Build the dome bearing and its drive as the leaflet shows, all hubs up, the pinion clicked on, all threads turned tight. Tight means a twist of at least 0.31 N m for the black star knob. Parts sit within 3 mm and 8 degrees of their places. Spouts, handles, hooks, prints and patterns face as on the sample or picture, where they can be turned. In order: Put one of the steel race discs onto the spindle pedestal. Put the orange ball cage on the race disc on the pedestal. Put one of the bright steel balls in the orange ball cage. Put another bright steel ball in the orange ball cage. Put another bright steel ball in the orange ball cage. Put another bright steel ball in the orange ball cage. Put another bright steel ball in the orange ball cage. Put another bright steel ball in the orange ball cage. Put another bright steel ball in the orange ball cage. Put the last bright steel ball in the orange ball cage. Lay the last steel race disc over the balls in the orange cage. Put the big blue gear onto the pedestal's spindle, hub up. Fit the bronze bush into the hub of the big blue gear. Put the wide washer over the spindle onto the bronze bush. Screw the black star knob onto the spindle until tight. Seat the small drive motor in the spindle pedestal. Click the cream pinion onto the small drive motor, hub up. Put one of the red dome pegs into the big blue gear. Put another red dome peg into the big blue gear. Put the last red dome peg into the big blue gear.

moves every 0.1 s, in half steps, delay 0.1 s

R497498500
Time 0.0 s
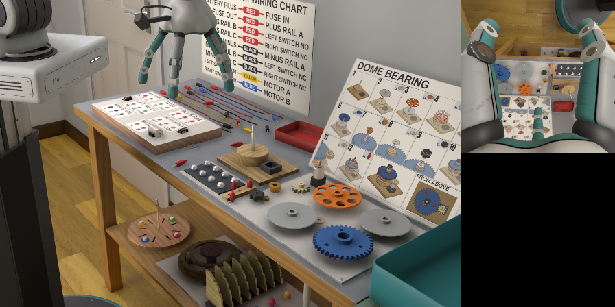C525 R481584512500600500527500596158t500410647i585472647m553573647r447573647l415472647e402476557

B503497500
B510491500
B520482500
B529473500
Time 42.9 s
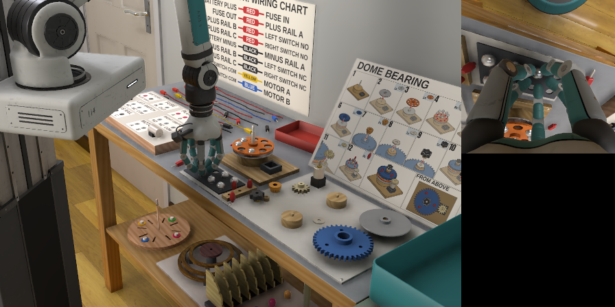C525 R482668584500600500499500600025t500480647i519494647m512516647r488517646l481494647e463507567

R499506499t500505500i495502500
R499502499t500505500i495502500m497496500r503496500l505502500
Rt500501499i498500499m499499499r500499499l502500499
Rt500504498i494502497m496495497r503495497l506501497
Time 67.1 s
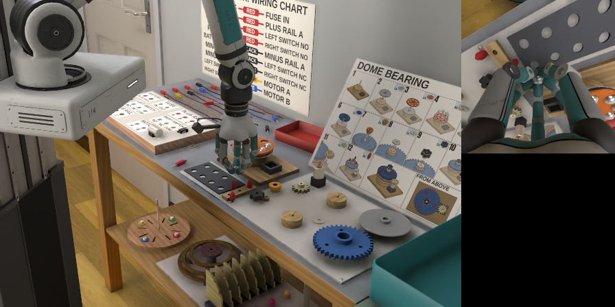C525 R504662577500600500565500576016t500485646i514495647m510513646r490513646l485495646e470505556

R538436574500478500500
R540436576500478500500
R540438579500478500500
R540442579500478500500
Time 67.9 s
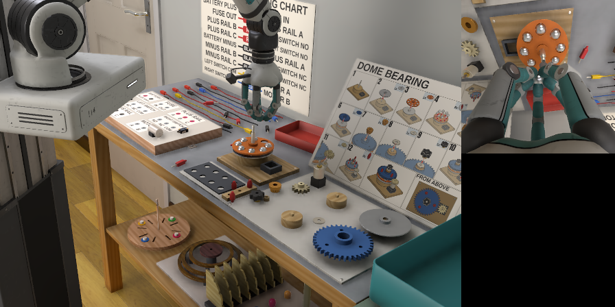C525 R522641610500600499537501593016t500485646i514495647m510513646r490513646l485495646e466506564

R502576504503492500500
R499554499
R497532497
R497518497t500506497i490503495m494492495r506493495l509503495
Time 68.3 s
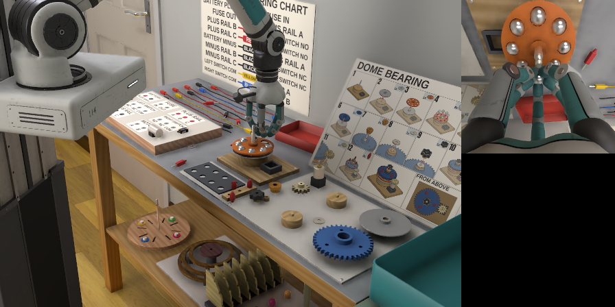C525 R524655614500600500530500595016t500485646i514495647m510513646r490513646l485495646e471517569

R499508499t500502499i497501498m498497498r502497498l503501498
R497504497t500499500i501500500m500501500r499500500l499500500
hold
Rt500499500m500501500r500501500
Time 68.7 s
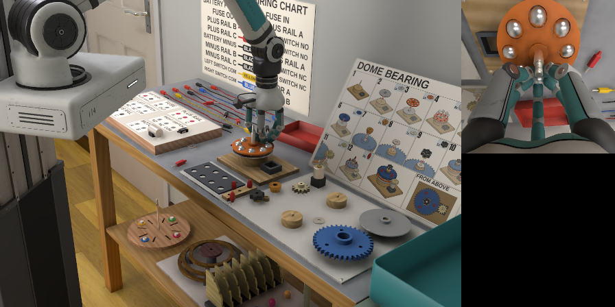C525 R524659614500600500530500595018t500484646i515495647m510514647r490514647l484495647e472519570

Ri501500500m501501500r500501500l499500500
Rt500497499i502499499m502502499r499502499l498499499
Ri502499499
Rt500498500i503499500m501501500r499501500l498499500
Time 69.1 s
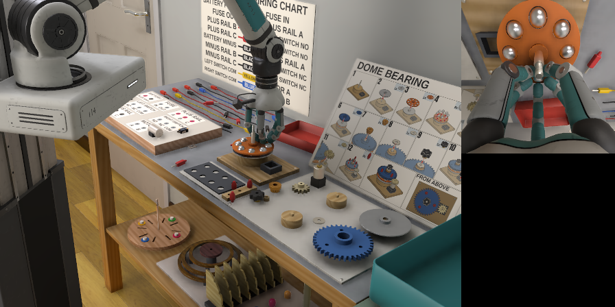C525 R524659614500600500530500595021t500482646i517494647m511515647r489515647l483495647e472519570

hold
R499494499
R499480499
R497464500t500499500
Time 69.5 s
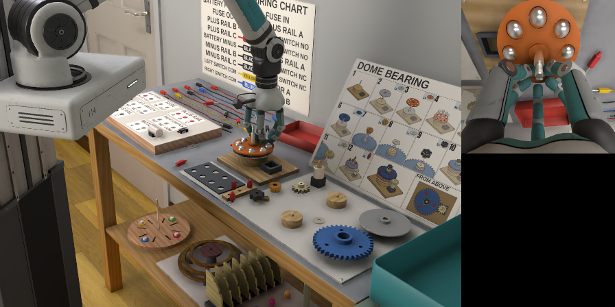C525 R524658614500600500530500595024t500480646i519493646m512516647r488516646l481494646e472519570

R496458499
R499462499
R499478499
hold
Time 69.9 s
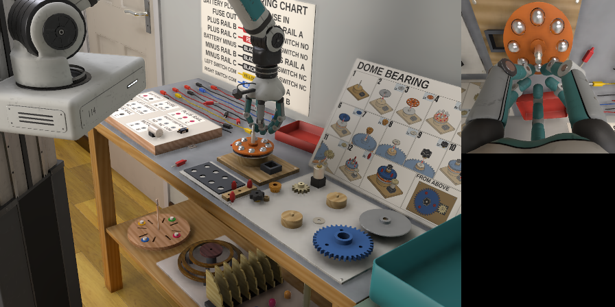C525 R524651614500600500530500595025t500479646i519493647m512516647r488516647l481494646e470514568

hold
Rt500500501i501500500m500501500r500501500l499500501
R497496497t500490504i514496505m506509503r494509503l487496505
Rt500468507i544486506m519527507r481527507l457486506
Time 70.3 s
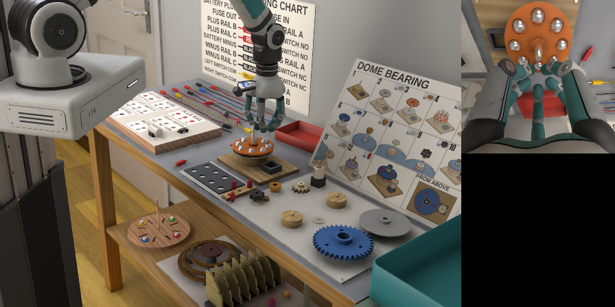C525 R524650614500600500530500595026t500479647i520493647m512517647r488517647l480494647e470514568

Rt500450504i575476493m531543504r469543504l425476493
Rt500444496i572477482m533545497r467545497l427476482
Rm524532493r476532493
Ri521493487l479493487
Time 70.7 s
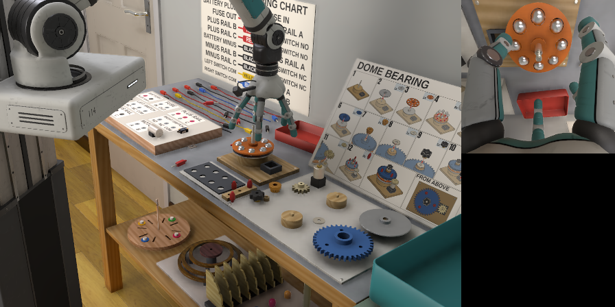C525 R524650614500600500530500595139t500421650i595469642m545562651r455562651l405469642e469514568

Rt500494498i511496491l489497491
Rt500497499i507498493l492498493
Rt500499500
R499494499t500503500m499499500r501499500
